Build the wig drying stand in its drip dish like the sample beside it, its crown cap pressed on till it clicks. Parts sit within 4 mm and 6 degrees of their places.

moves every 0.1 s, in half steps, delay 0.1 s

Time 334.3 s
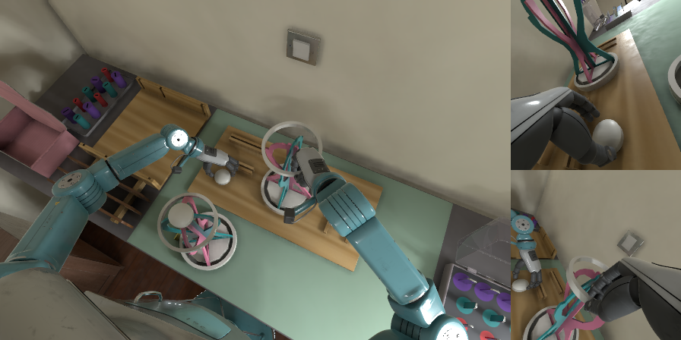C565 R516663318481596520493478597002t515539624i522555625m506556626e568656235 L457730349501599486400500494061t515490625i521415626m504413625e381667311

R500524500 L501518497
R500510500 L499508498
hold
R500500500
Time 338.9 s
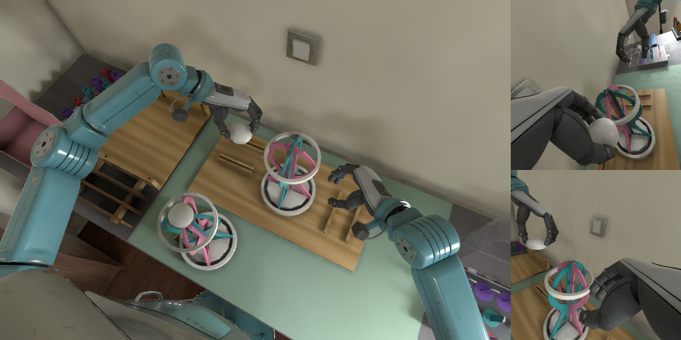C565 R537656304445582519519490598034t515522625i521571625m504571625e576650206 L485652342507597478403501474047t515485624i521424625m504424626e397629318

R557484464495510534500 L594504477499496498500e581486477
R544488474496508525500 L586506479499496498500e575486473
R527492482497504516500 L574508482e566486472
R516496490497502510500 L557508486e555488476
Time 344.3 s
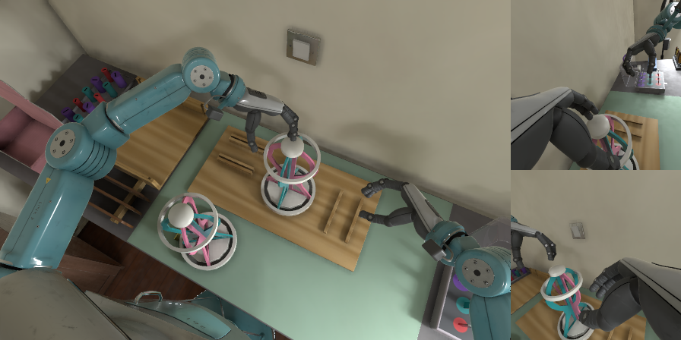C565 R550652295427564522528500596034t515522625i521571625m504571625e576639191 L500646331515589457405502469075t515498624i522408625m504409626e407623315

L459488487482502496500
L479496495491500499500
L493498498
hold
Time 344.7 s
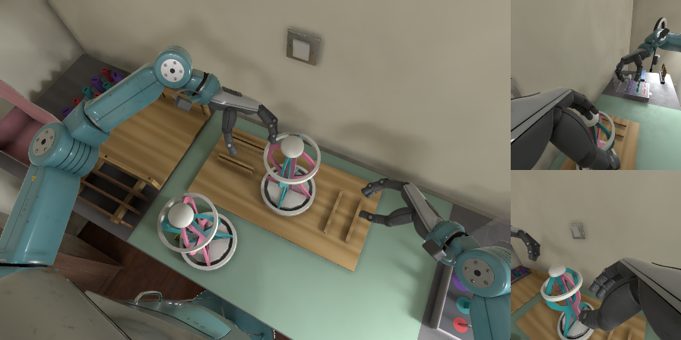C565 R550652295427564522528500596034t515522625i521571625m504571625e576639191 L490643328517582445405500470075t515498624i522408625m504409626e397626318

hold
hold
hold
hold
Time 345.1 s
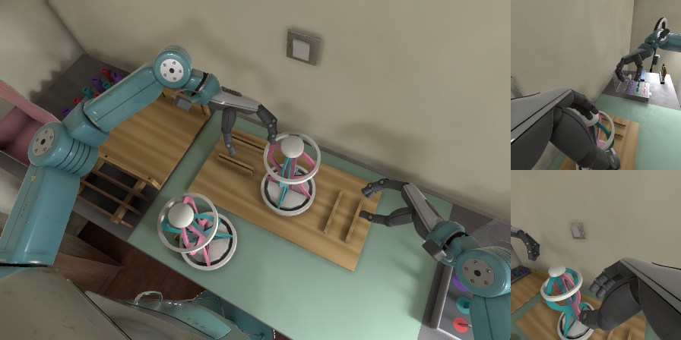C565 R550652295427564522528500596034t515522625i521571625m504571625e576639191 L490643328517582445405500470075t515498624i522408625m504409626e397626318

hold
hold
hold
hold
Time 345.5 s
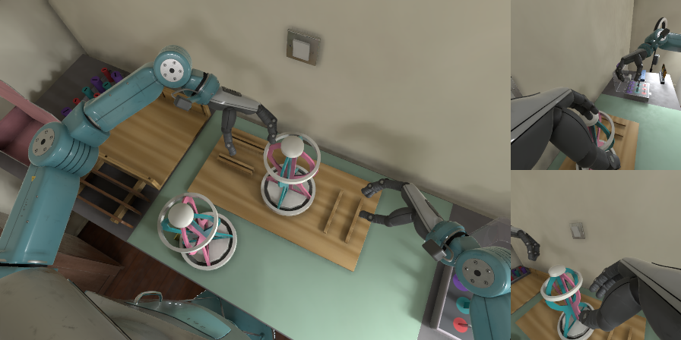C565 R550652295427564522528500596034t515522625i521571625m504571625e576639191 L490643328517582445405500470075t515498624i522408625m504409626e398626318

hold
hold
hold
hold
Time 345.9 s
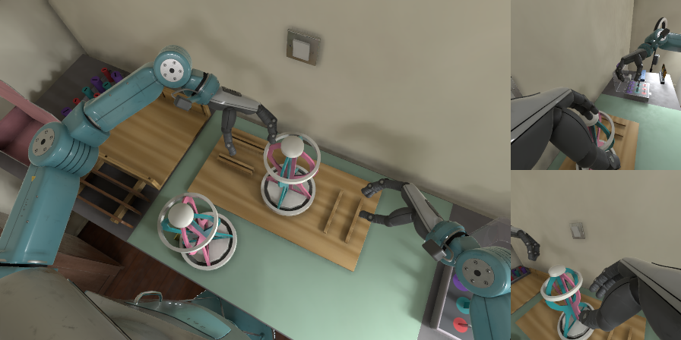C565 R550652295427564522528500596034t515522625i521571625m504571625e576639191 L490643328517582445405500470075t515498624i522408625m504409626e398626318

done
